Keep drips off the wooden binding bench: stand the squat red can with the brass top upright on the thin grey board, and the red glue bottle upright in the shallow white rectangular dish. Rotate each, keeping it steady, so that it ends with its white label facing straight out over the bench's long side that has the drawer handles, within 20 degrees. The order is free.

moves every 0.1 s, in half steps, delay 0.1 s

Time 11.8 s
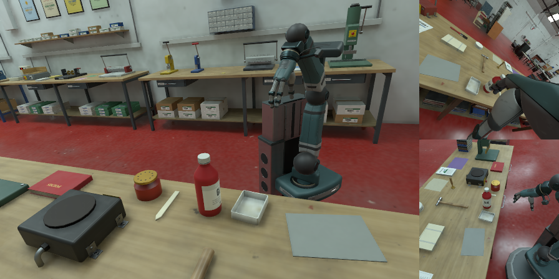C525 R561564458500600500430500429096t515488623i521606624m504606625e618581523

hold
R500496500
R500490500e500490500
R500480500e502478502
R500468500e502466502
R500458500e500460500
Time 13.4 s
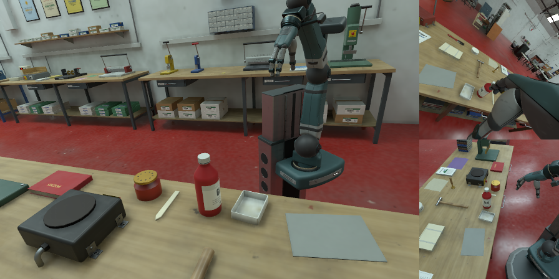C525 R561537458500600500430500428096t515488623i521606624m504606625e617556521

R500460500e500460500
R500462500e502460502
R500462500e502460502
R500460500e502460502
R500458500e500458500
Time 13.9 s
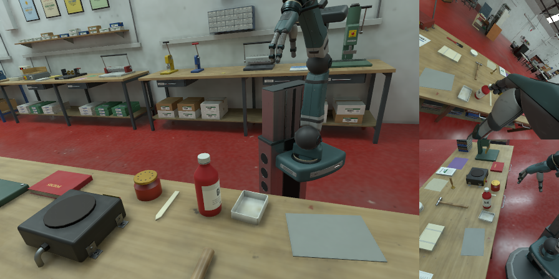C525 R561526458500600500430500429096t515488623i521606624m504606625e617545522

R500458500e500458500
R500460500e500458500
R500460500e500458500
R500464500e502460502
R500470500e507462507
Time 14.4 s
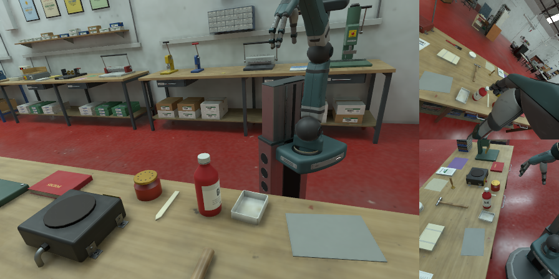C525 R561515458500600500430500429096t515488623i521606624m504606625e617534522

R500482500e507474507
Re503488504
hold
hold
R491504493498502500500t500506501i500494501m500493500
R479514483498506498500t500512501i500488501m500488500
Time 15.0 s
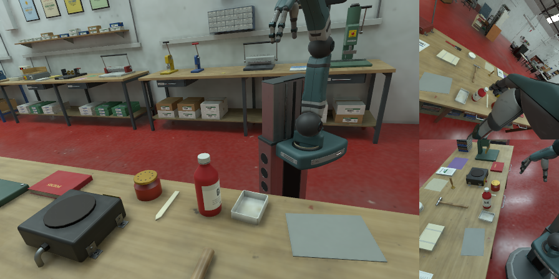C525 R561512458500600500430500429096t515488623i521606624m504606625e618528523

R461528469495510497500i500486501m500488500
R443540456493514497500t500511500i500490500m500489500
R423552443491518495500t500508501i500496500m500498500
R408562435489522494500t500504500i500498500m500496500
R397572430489524494500t500509500i500495500m500497500
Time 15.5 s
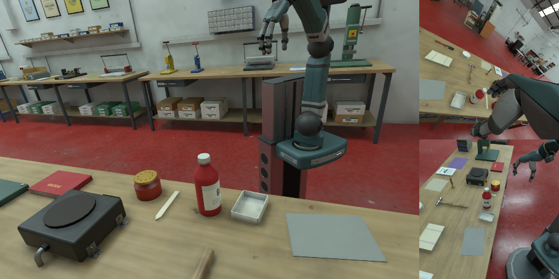C525 R549520449503600495423499436073t515503624i521590626m504591625e615527519

R391580431487524494500t501516499i500490500m500494499
R387584436487526494500t500502500i500498500m500499500
R384586438487526494500t500494500i500504500
R380588441487524496500
R381588445485524496500
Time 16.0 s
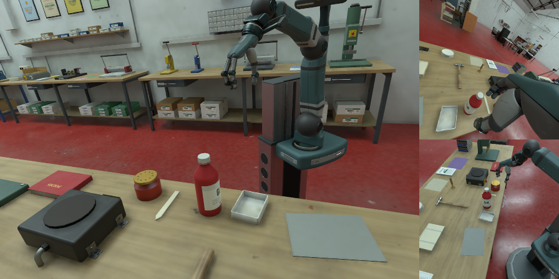C525 R520542430508598483410500456061t515511625i521586626m504589625e603527508

R384586450485524496500
R391582457487522496500
R408576467490518497500t500499500
R428568476492514499500
R456556486494510501500
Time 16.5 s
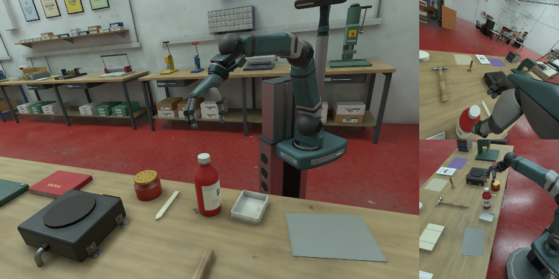C525 R491564417508595471403500475069t515505625i521589626m504589625e585531495

R475546494496506501500
R490532499
R498522502
R500510502
hold
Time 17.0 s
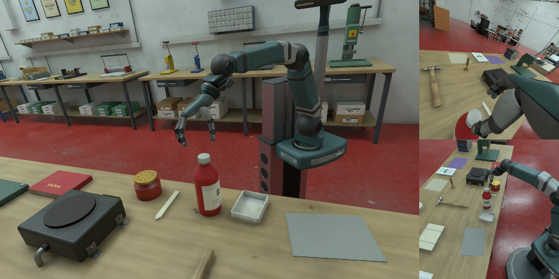C525 R485575415507594468402500479070t515505625i521589626m504589625e581532492

hold
hold
R507514495500498500500t500504500i500495500m500495500
R513532490i500491500
R515544490500496500500t500504500i500496500m500495500
R511546492t500504500i500496500m500495500
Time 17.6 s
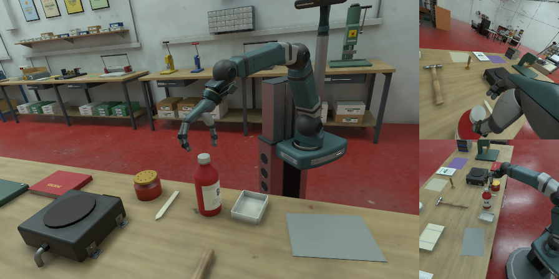C525 R487580413507594468402500478062t515508625i521583626m504585625e581532493

R507540495t500504500i500497500m500495500
R504528497t500504500
R500514500t500501500i500499500m500499500
R500504500t500505500i500496500m500498500
Rt500502500i500499500m500499500
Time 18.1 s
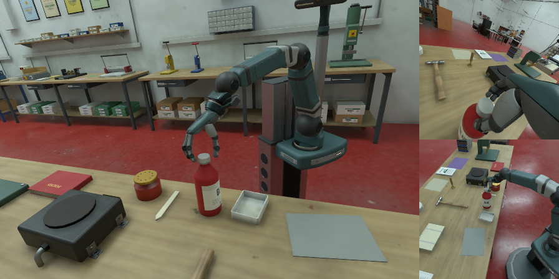C525 R488588413507594468403500477053t515512625i521580626m504580625e582532492

Rt500504500i500497500m500498500
R500500500t500504500i500494500m500495500
Rt500504500m500495500
Rt500504500i500494500m500495500
Rt500504500i500494500m500495500
Rt500504500i500499500m500495500
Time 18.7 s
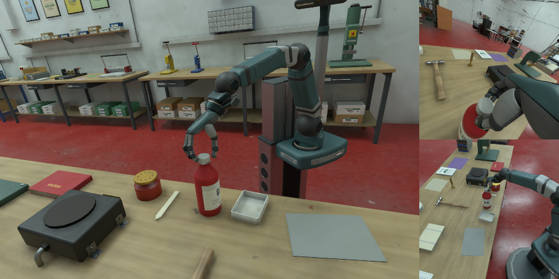C525 R488588412507594468403500477041t515518625i521573626m504574625e582532492

Rt500504500m500495500
Rt500505500m500495500
Rt500505500m500499500
Rt500504499i500495499m500498499
Rt501514496i500488497m500494497
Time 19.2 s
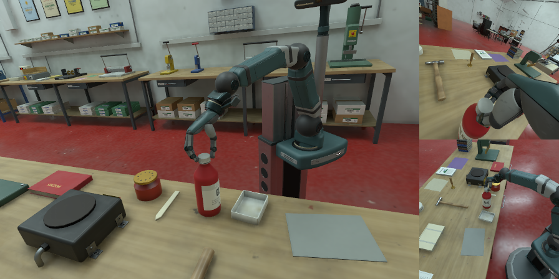C525 R488588413507594468403500477034t516523625i521573626m504570626e582532492

Rt502524492i499481495m500489496
Rt501521494i499486496m500491497
Rt501519495i499487497m500492498
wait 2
R502486500
R502472500
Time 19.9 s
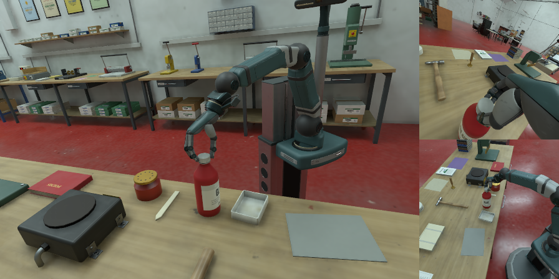C525 R488588413507594468403500477030t515524624i521570625m504569625e582532492

R502450500t502520494i499486496
R506436499t502523493i499484496m501491497
R516434498500498500500t503526492i499483495m501490497
R529446494500496500500t503527491i500482494m501490496
R543468492500492500500
